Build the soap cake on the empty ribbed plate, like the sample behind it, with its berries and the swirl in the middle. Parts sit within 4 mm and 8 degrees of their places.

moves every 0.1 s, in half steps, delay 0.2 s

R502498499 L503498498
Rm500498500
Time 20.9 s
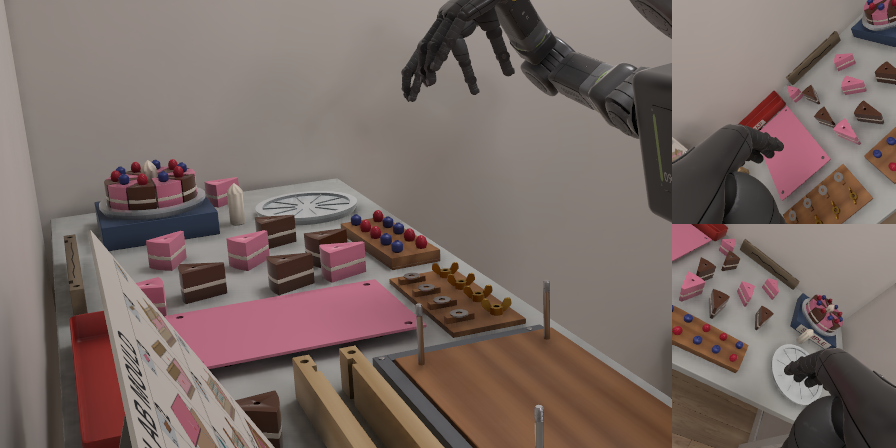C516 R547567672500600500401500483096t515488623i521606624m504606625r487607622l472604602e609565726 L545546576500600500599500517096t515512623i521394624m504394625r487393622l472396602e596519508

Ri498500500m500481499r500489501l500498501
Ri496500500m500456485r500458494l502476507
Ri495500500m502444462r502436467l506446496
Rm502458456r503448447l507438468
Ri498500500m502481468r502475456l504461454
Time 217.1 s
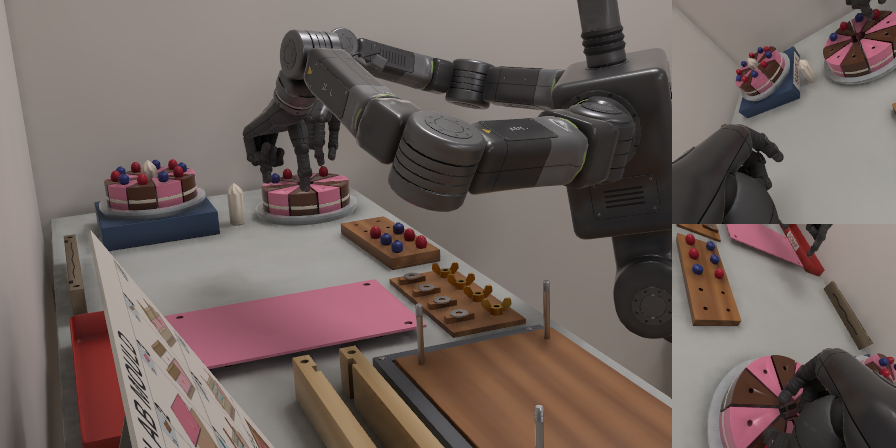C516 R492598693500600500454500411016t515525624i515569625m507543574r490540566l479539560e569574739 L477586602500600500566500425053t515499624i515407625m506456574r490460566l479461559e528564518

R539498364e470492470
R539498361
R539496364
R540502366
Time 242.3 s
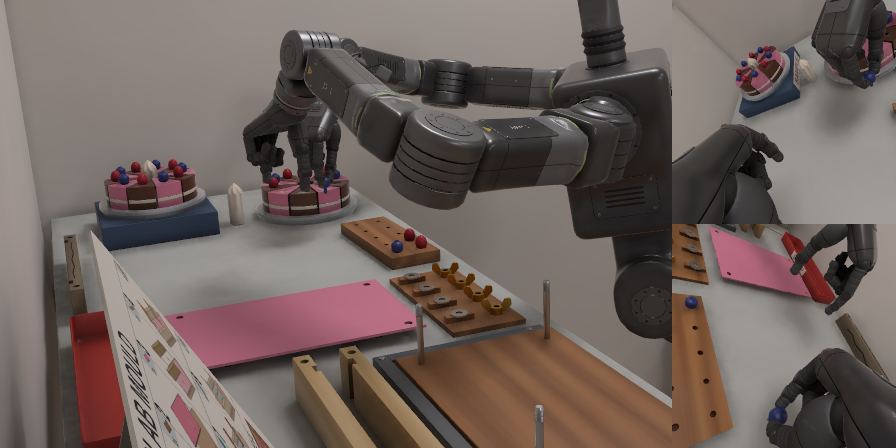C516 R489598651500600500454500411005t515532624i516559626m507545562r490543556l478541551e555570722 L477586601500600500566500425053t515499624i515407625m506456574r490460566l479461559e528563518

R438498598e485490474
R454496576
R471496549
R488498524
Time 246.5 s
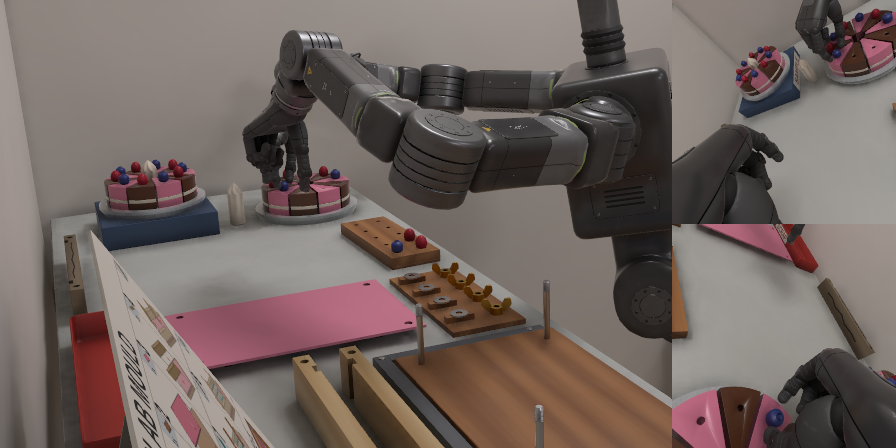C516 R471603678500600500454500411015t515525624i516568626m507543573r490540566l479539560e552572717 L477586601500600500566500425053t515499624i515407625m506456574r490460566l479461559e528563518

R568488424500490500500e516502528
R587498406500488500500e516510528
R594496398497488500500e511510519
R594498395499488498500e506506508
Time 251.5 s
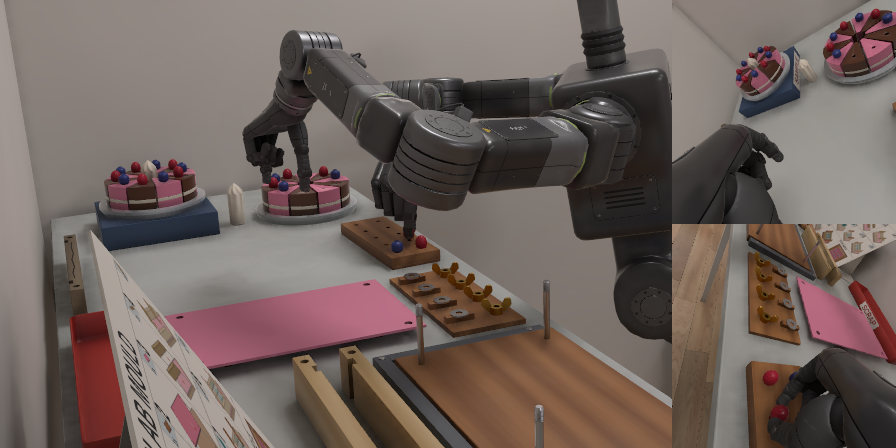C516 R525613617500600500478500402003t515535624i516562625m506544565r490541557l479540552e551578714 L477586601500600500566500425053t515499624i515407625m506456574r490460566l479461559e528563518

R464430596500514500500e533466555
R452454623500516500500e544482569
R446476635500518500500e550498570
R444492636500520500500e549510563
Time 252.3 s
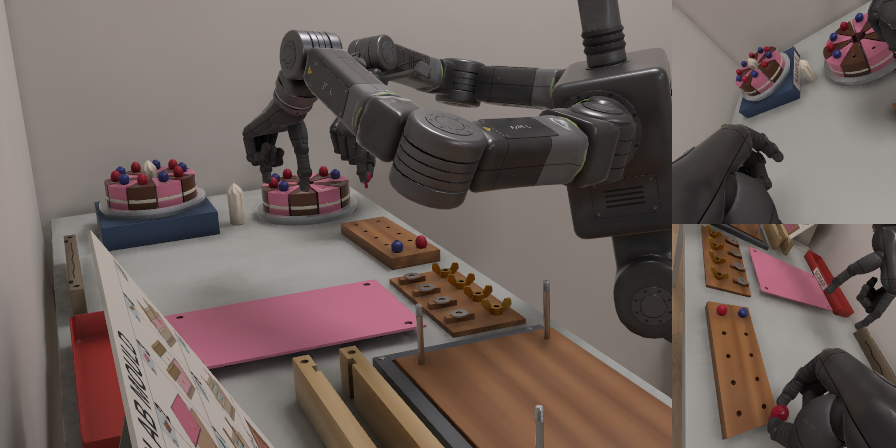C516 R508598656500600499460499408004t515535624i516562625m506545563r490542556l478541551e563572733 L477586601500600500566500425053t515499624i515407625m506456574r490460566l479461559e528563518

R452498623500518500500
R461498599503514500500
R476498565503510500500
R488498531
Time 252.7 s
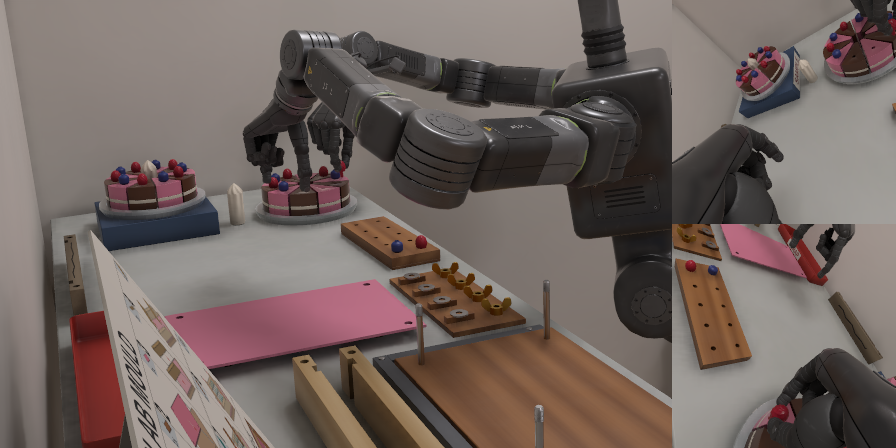C516 R497598680500600499449499414004t515535624i516562625m506545563r490542556l478541551e570573740 L477586602500600500566500425053t515499624i515407625m506456574r490460566l479461559e528563518

hold
R501498502
hold
hold
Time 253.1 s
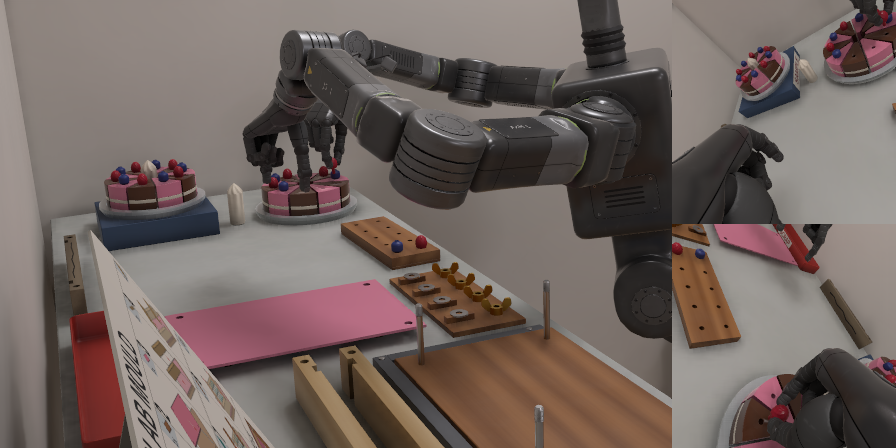C516 R495598686500600500446500416004t515535624i516562625m506545563r490542556l478541551e571573741 L477586601500600500566500425053t515499624i515407625m506456574r490460566l479461559e528563518

R506506501
R508514501
R508518501
R506516501
R503514500
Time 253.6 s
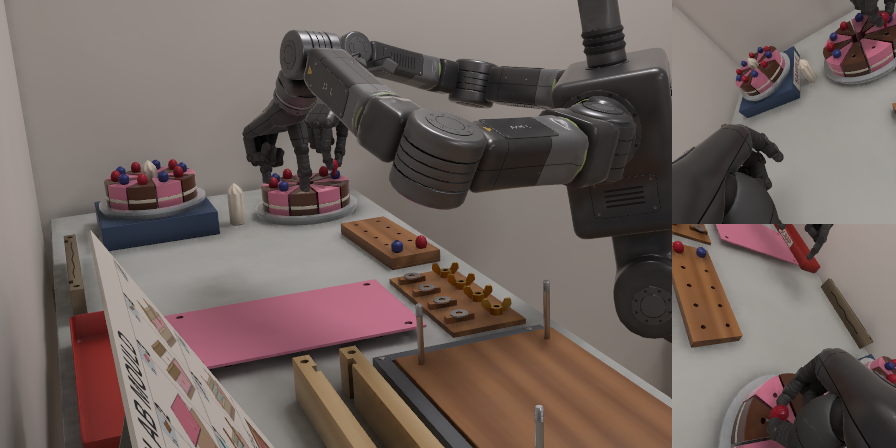C516 R495599686500600500446500416004t515535624i516562625m506545563r490542556l478541551e572574741 L477586601500600500566500425053t515499624i515407625m506456574r490460566l479461559e528563518

R501512502
R501510502
R503508500
hold
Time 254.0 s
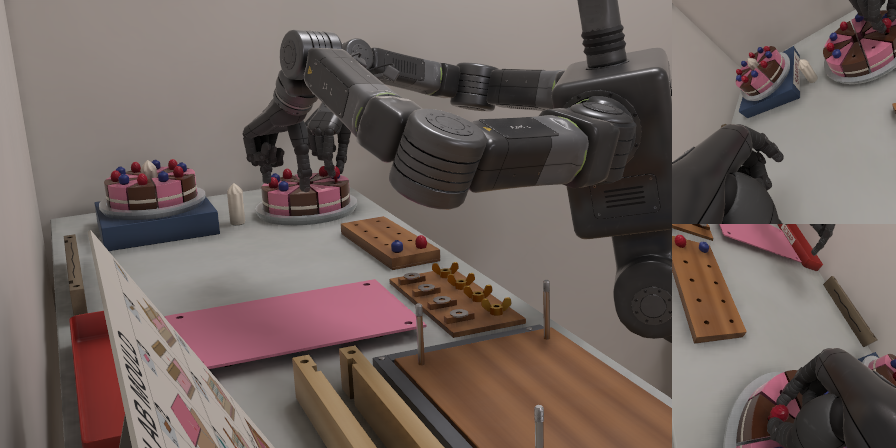C516 R496602686500600500446500416004t515535624i516562625m506545563r490542556l478541551e572576741 L477586601500600500566500425053t515499624i515407625m506456574r490460566l479461559e528563518

hold
hold
R501500502
R503494500
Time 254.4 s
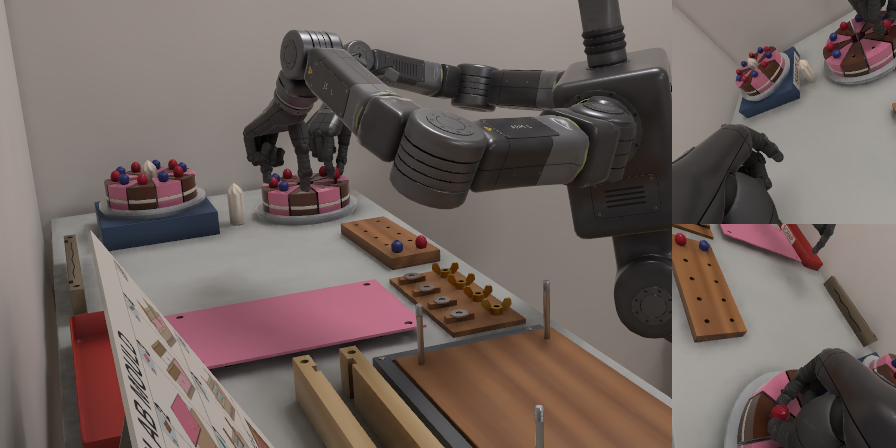C516 R496603686500600500446500416004t515535624i516562625m506545563r490542556l478541551e572576742 L477586601500600500566500425053t515499624i515407625m506456574r490460566l479461559e528563518

R503484500
R503474500
R503472500
R503480500
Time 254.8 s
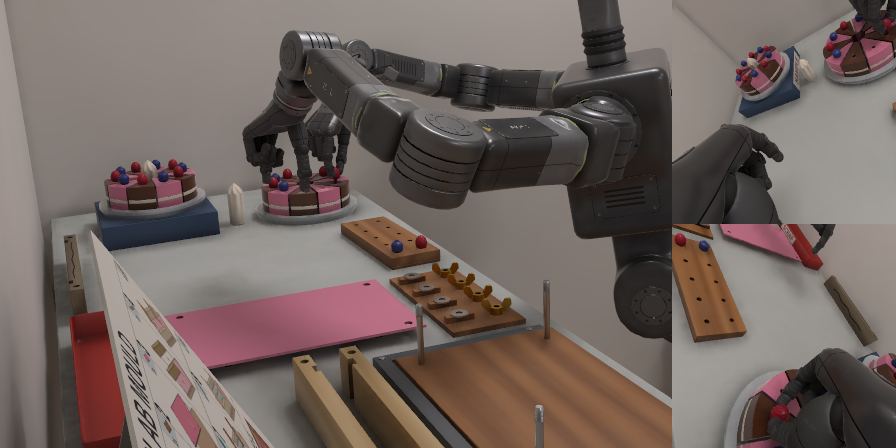C516 R495602686500600500446500416004t515535624i516562625m506545563r490542556l478541551e572576741 L477586602500600500566500425053t515499624i515407625m506456574r490460566l479461559e528563518

R503490500
hold
hold
R502504499501500504500
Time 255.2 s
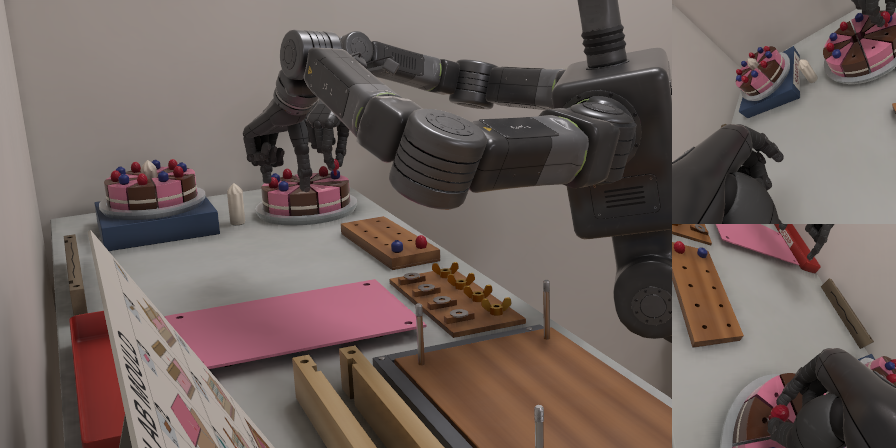C516 R496598686500600500446500416004t515535624i516562625m506545563r490542556l478541551e572574741 L477586601500600500566500425053t515499624i515407625m506456574r490460566l479461559e528563518

R502510496503500508500e506500505
R500516497503500508500
R502516499
R501516502
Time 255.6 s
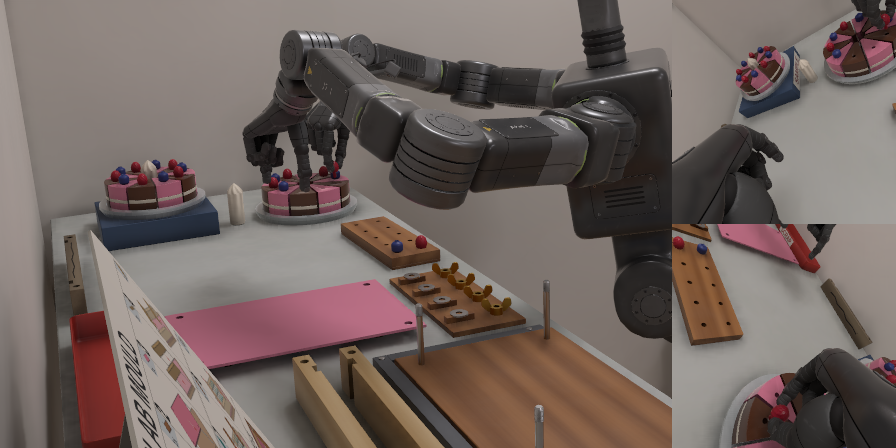C516 R495600686497600501446500416004t515535624i516562625m506545563r490542556l478541551e572575742 L477586601500600500566500425053t515499624i515407625m506456574r490460566l479461559e528563518

R503512500
R503508500
R503506500
R503504500
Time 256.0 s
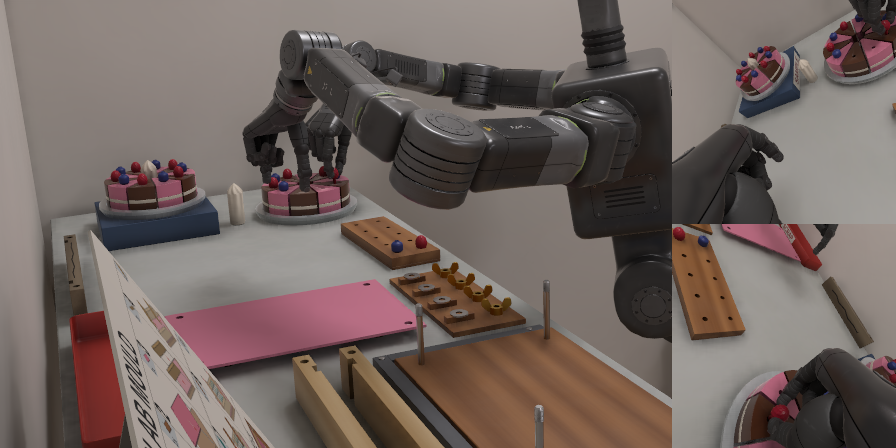C516 R495603686496600502446499416004t515535624i516562625m506545563r490542556l478541551e573576742 L477586602500600500566500425053t515499624i515407625m506456574r490460566l479461559e528563518

hold
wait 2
R503502500
R503506500
R503508500
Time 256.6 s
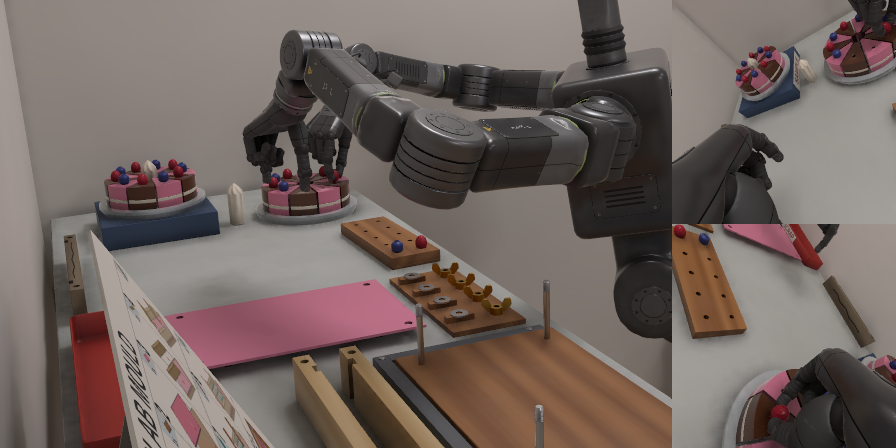C516 R495604686496600502446499416004t515535624i516562625m506545563r490542556l478541551e573576742 L477586602500600500566500425053t515499624i515407625m506456574r490460566l479461559e528563518

R502506499t502508498i501492498r500501500
Rt500503499i500497499
Rt500499500i500501500r500499500
Rt500499500i500502500r500499500
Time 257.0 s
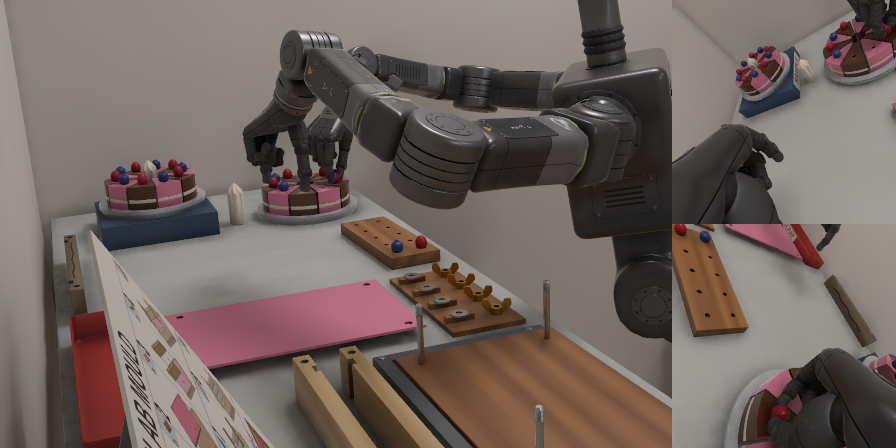C516 R495605686496600502446499416004t515535624i516562625m506545563r490542556l478541551e573577742 L477586602500600500566500425053t515499624i515407625m506456574r490460566l479461559e528563518

R501498502t500499500i500502500
Rt500498500i500503500
Rt500492500i500506500m500500502r500500501l500499501
R503498500t500491500i500505500r500499502l501498503
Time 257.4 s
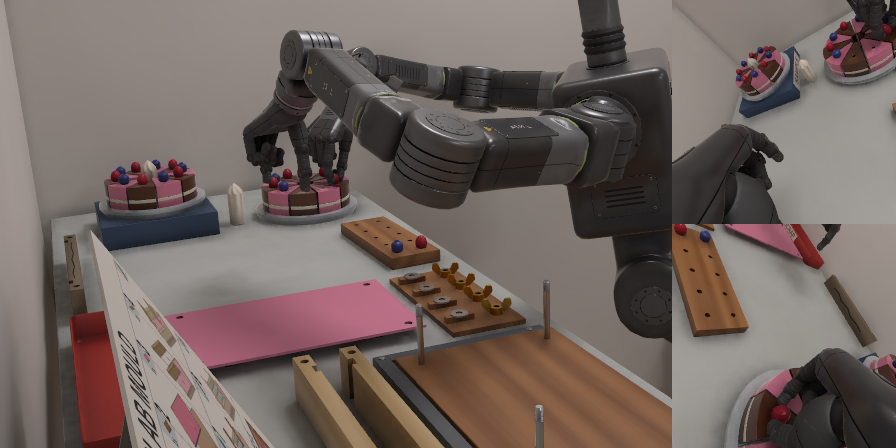C516 R495606686496600502447499416007t515533624i515564625m506545563r490541556l478541551e573577742 L477586602500600500566500425053t515499624i515407625m506456574r490460566l479461559e528563518

Rt500493500i500502500m500498507r500499506l500498505
Rt500497500m500498508r500499504
Rm500499508r500500503
Ri499500500m500500502r500500502l501500502
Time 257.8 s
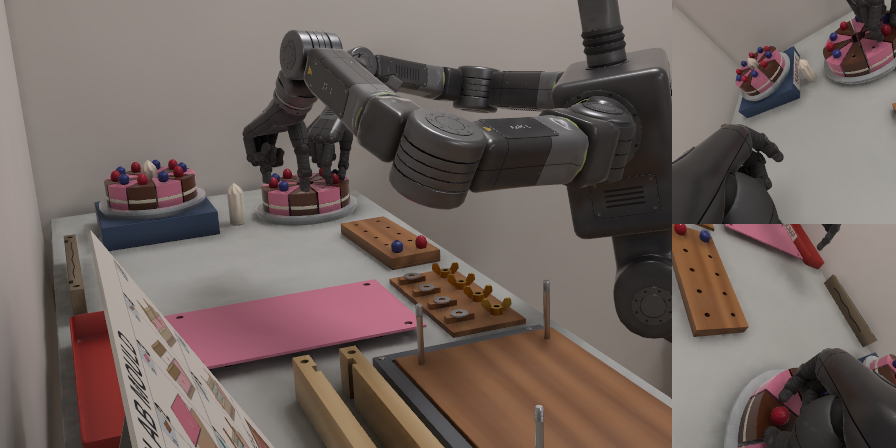C516 R495606686496600502447499415017t515525624i515569625m506544565r490540559l478539554e573577742 L477586601500600500566500425053t515499624i515407625m506456574r490460566l479461559e528563518

Rm500500502r500500502
Rm500501502r500500502l501500502
R503496500r500500502
R504486499r500500502l500500502
R505476494r500500502
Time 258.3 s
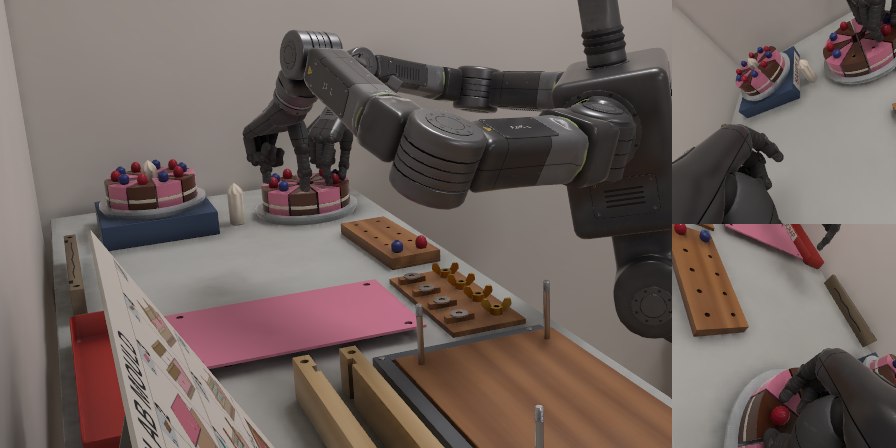C516 R495606686496600502447499416017t515524624i515569625m506543573r490540563l479539558e573577742 L477586601500600500566500425053t515499624i515407625m506456574r490460566l479461559e528563518

R514460472500496500500
R524454445500492500500i500501500
R537464413499488498500t501505499i501496499m500500499e476476481
R548482390500486497500t500501500i500499500m500500501
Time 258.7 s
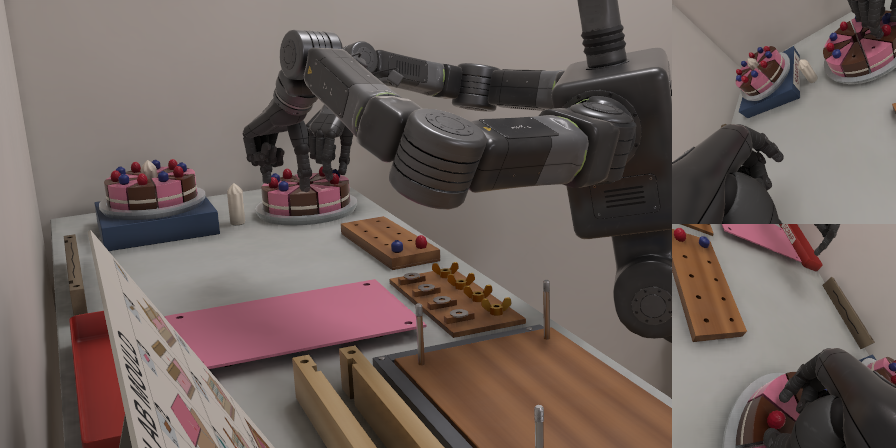C516 R496602684496600502447499415018t515524624i515569625m506544574r490540565l478539559e573576742 L477586602500600500566500425053t515499624i515407625m506456574r490460566l479461559e528563518

R554496375500486497500t500503500i500497500m500500499
R555496372499484498500t501506499i501494499m500500498r500500498l501501498
R555498372497484500500t501511498i501490498m500500497r500500497l501500497
R555498372499484498500t500497501i500502501m500500501r500500501l500500501
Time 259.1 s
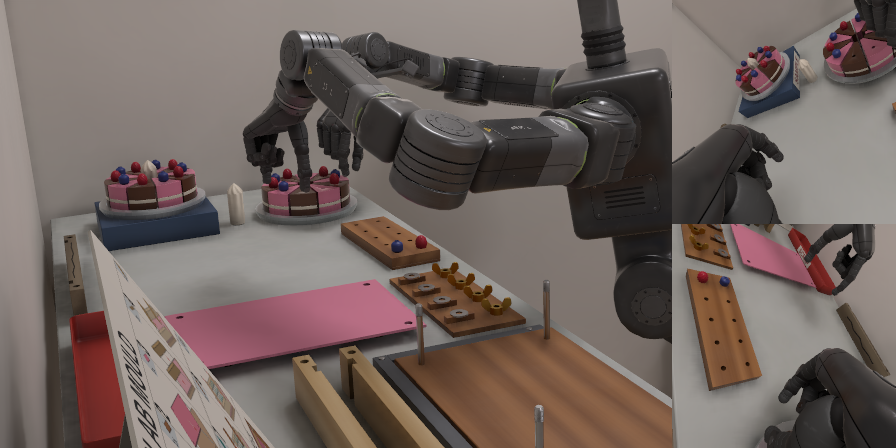C516 R504598665497600502454500411015t515526624i515568625m506543574r490540566l478539560e568572737 L477586601500600500566500425053t515499624i515407625m506456574r490460566l479461559e528563518

R555498372499484498500l500500502e452484439
R555498372499484498500t499492501r500500502l500500502e450480430
R556502374499484498500m500500501e452486426
R554510375499484498500e453496420
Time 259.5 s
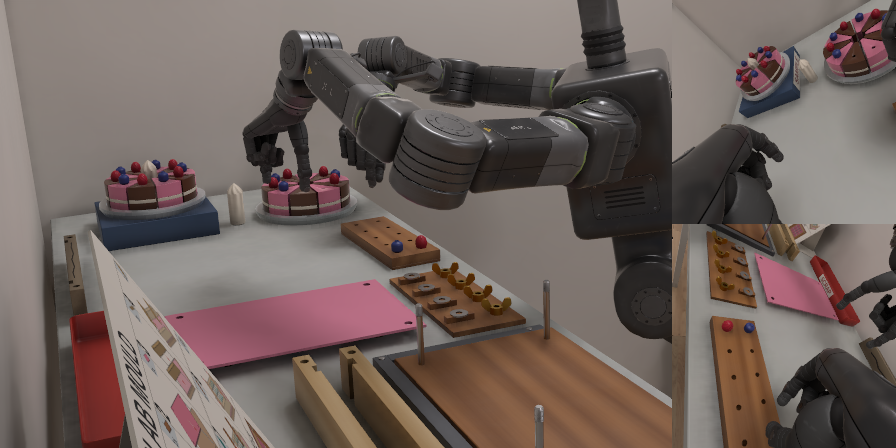C516 R514598640498600501464500407012t515528624i516566625m506543573r490540565l479539559e559571727 L477586601500600500566500425053t515499624i515407625m506456574r490460566l479461559e528563518

R550528383498486497500e458506424
R544546398497488500500
R533550431497490500500
R520536460
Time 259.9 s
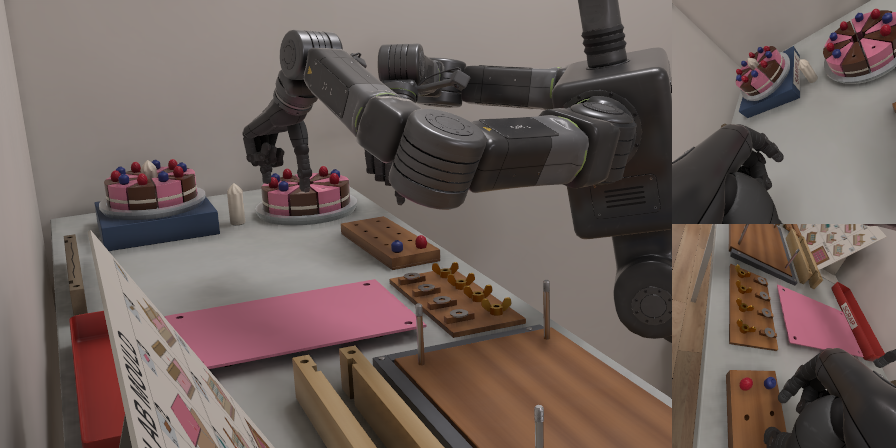C516 R524600616499600501474500403016t515525624i515568626m506543574r490540566l479539560e550568713 L477586601500600500566500425053t515499624i515407625m506456574r490460566l479461559e528563518

R509518486
R505506496500500500500
hold
hold
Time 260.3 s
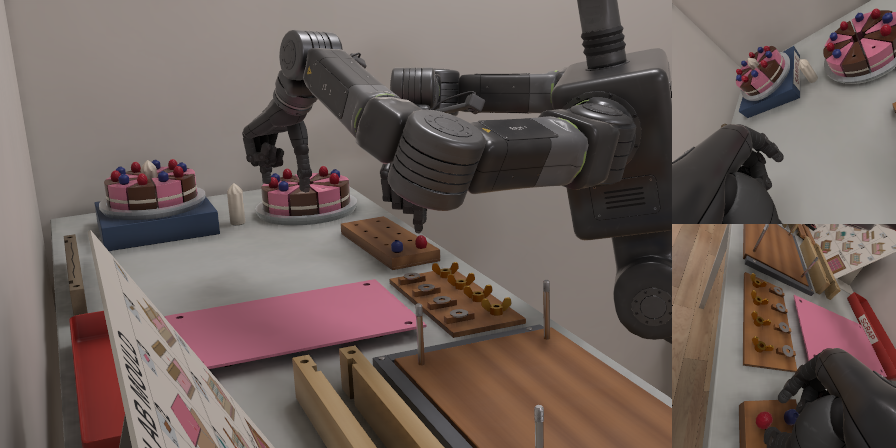C516 R528608606500600500478500402016t515525624i516568626m506543574r490540566l479539560e547572706 L477586601500600500566500425053t515499624i515407625m506456574r490460566l479461559e528563518

hold
R503506500
R504516502
R504526502
R502528503
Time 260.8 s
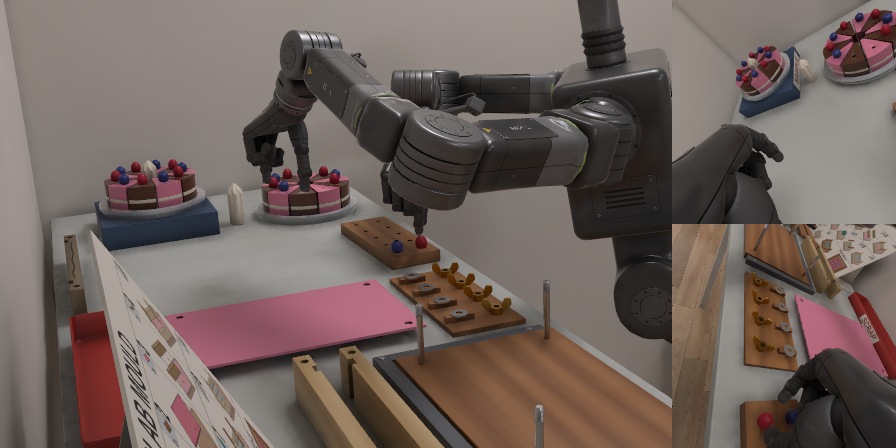C516 R528609606500600500478500402016t515525624i515568626m506543574r490540566l479539560e547572705 L477586601500600500566500425053t515499624i515407625m506456574r490460566l479461559e528563518

R501524502
R501516502
R503508500
hold
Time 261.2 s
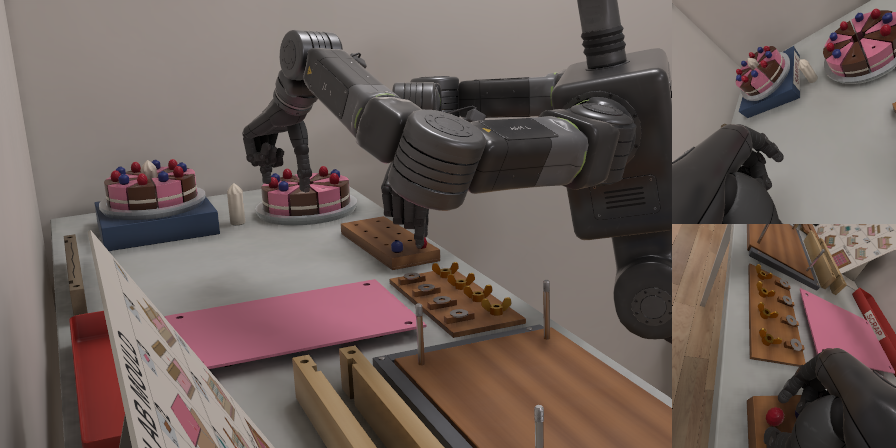C516 R528614606500600500478500402016t515525624i515568626m506543574r490540566l479539560e547576706 L477586601500600500566500425053t515499624i515407625m506456574r490460566l479461559e528563518

hold
Rt500502500i500496499
Rt500505501i500494500
Rt500505500
Rt500504500i500496500
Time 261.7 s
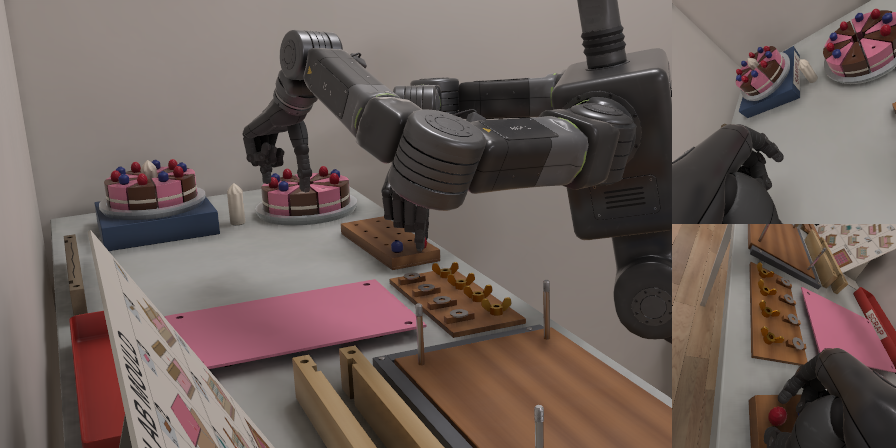C516 R529615606500600500478500402014t515526624i516567625m506543574r490540566l479539560e547576706 L477586601500600500566500425053t515499624i515407625m506456574r490460566l479461559e528563518

Rt500505500i500494500
Ri500494500
Rt500500499i500498500
Rt501504498i501495498l500500499
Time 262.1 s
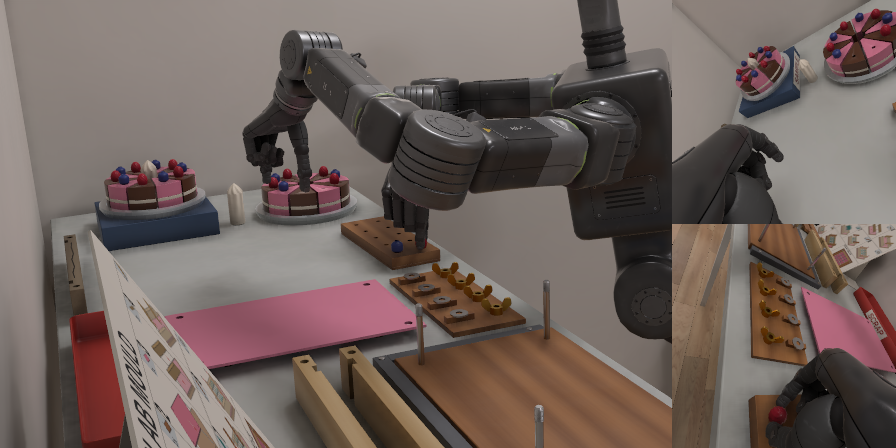C516 R529615606500600500478500402007t515531625i515561626m506543574r490540566l479539560e547576706 L477586601500600500566500425053t515499624i515407625m506456574r490460566l479461559e528563518

Rt501509497i502492496m500500497r500500497l500500498
Rt501513497i502489496l501500497
Rt501512497i501490497m500500497r500500497
Rm500500497r500500497l501501497
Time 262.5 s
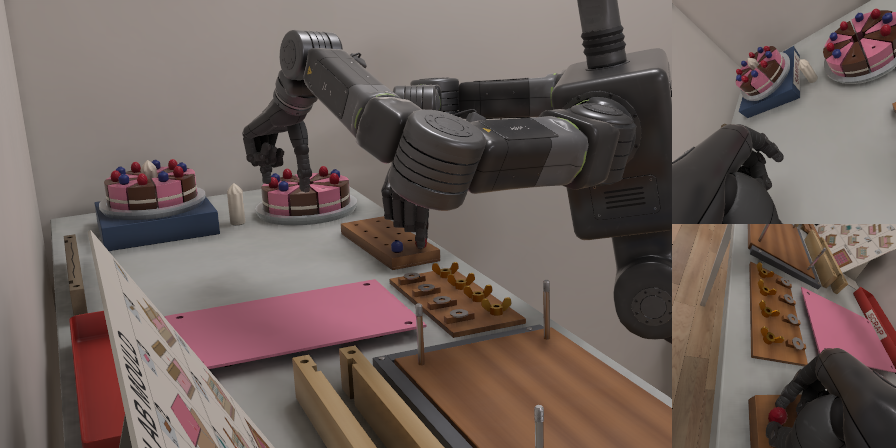C516 R529615606500600500478500402006t515531624i516559625m506543573r490540564l478539558e547576706 L477586601500600500566500425053t515499624i515407625m506456574r490460566l479461559e528563518

Rt501510497m500500497r500500497
Rm500500497r500500497l500500498
Rm500500497r500500497l500500498
hold
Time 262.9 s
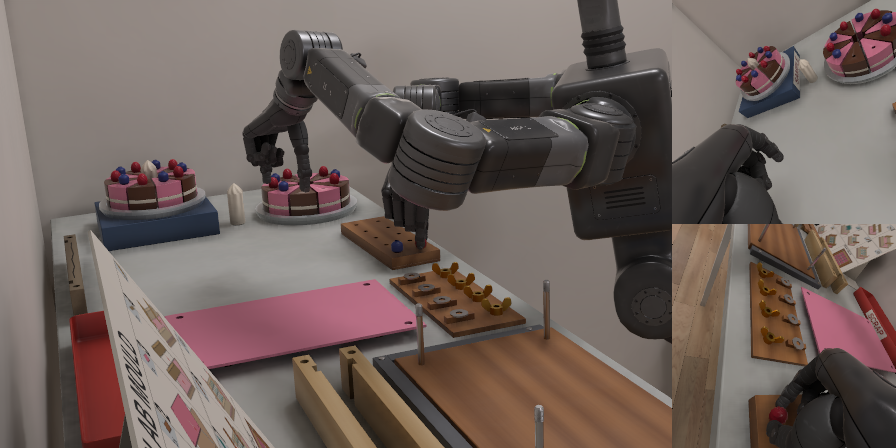C516 R529615606500600500478500402005t515532624i516560625m507544569r490540561l479540555e547576706 L477586601500600500566500425053t515499624i515407625m506456574r490460566l479461559e528563518

R501492502m500500497r500501497l500501498
R502482503
R497460510m500500497l500501498
R488432524
R468420551m500501498r499501499l500501499
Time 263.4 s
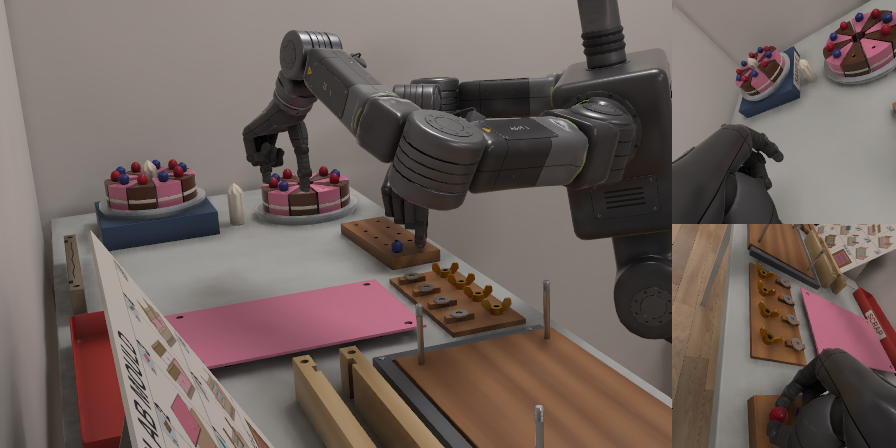C516 R528614606500600500478500402005t515532624i516560625m507544565r490541557l479540552e547576706 L477586601500600500566500425053t515499624i515407625m506456574r490460566l479461559e528563518

R448426581e519472543
R432450603e524488552
R425472613i502489496r500502499e525502551
R423490617e523514545
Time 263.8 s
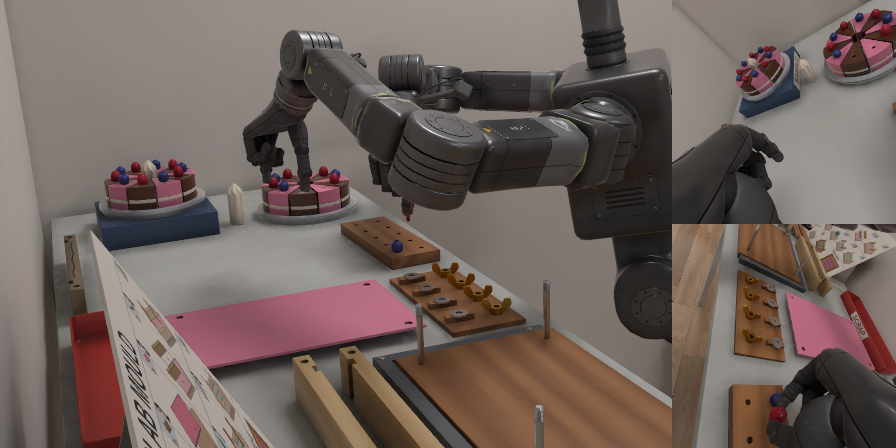C516 R523601614500600500478500402005t515532624i516560626m507545563r490542556l478542551e549570711 L477586601500600500566500425053t515499624i515407625m506456574r490460566l479461559e528563518

R423498617e521514539
R423498617e517512530
R421498616e511508519
R421498616e506502508
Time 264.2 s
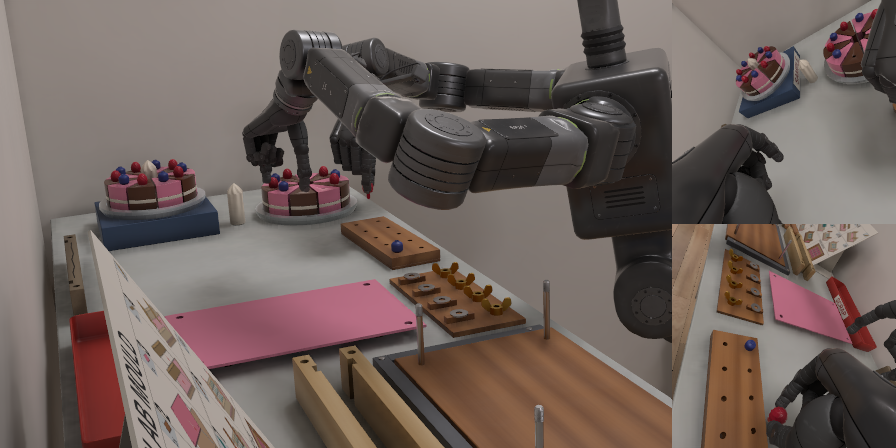C516 R507598636500600500478500402005t515532624i516559625m507545563r490543556l478542551e554572720 L477586602500600500566500425053t515499624i515407625m506456574r490460566l479461559e528563518

R423498617e500496500
R426498612e494492489
R432498603e487488480
R446498582
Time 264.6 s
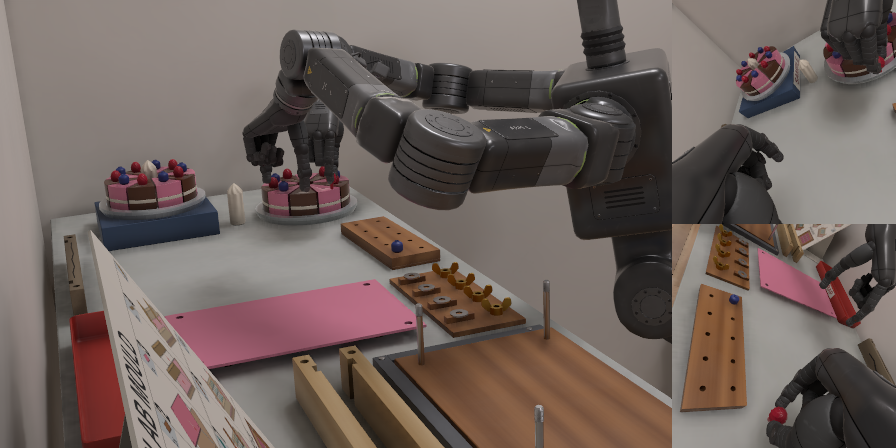C516 R492598658500600500478500402005t515532624i516559625m507545563r490543555l478542551e555573723 L477586601500600500566500425053t515499624i515407625m506456574r490460566l479461559e528563518

R467498552
R486496525
R497496510
hold
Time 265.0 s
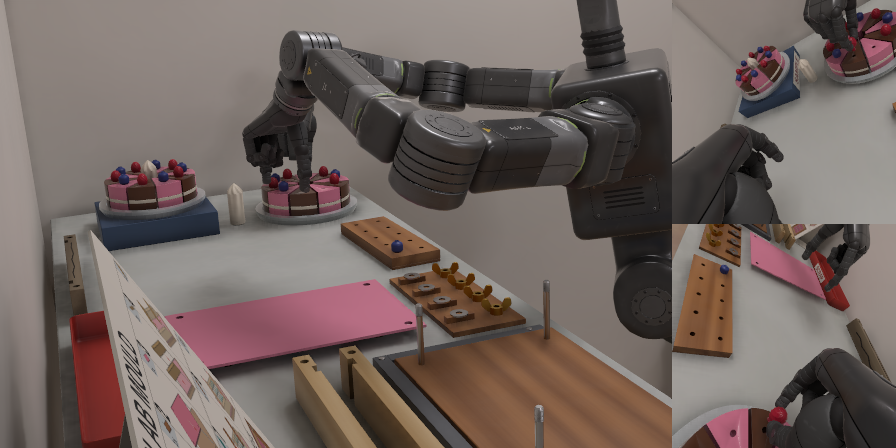C516 R481598675501600499478500402005t515532624i516559625m507545563r490543555l478542551e553571719 L477586601500600500566500425053t515499624i515407625m506456574r490460566l479461559e528563518

hold
hold
R503506498
R503514498
R503520498
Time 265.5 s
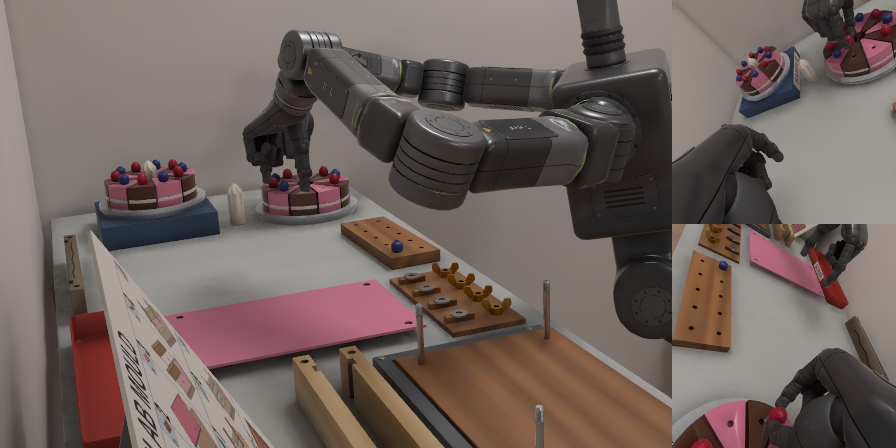C516 R480598676500600500478500402005t515532624i516559625m507545563r490543555l478542551e553570719 L477586601500600500566500425053t515499624i515407625m506456574r490460566l479461559e528563518

R503518500
R503516500
R504512502
R503508500
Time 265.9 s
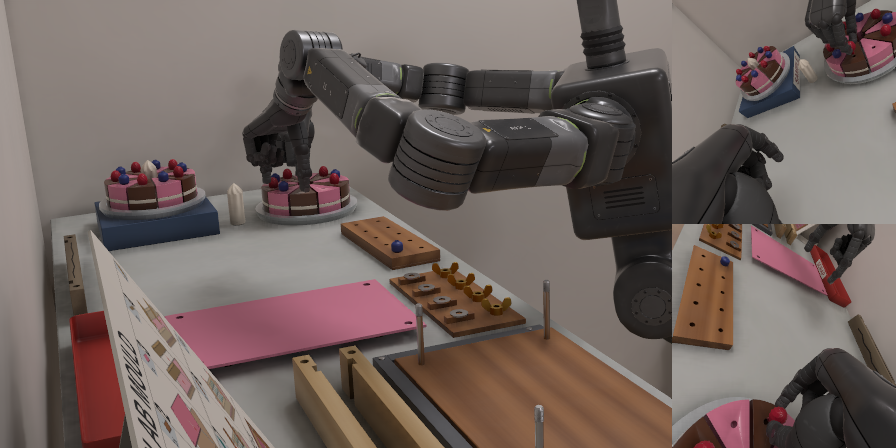C516 R480601675500600500478500402005t515532624i516559625m507545563r490543555l478542551e553572719 L477586601500600500566500425053t515499624i515407625m506456574r490460566l479461559e528563518

R503506500
hold
hold
hold
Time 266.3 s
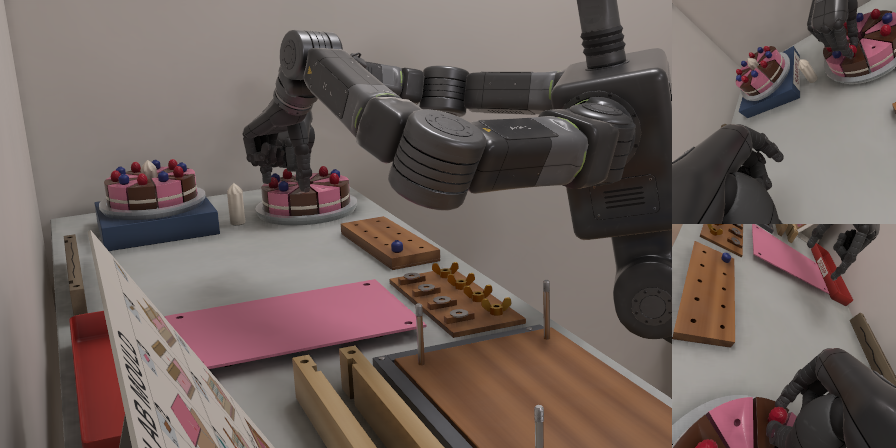C516 R480604675500600500478500402005t515532624i516559625m507545563r490543555l478542551e553574720 L477586601500600500566500425053t515499624i515407625m506456574r490460566l479461559e528563518

R503502500
R503506500
R504508502
R502506503t501508498i501493498
Rt500503499i500498499
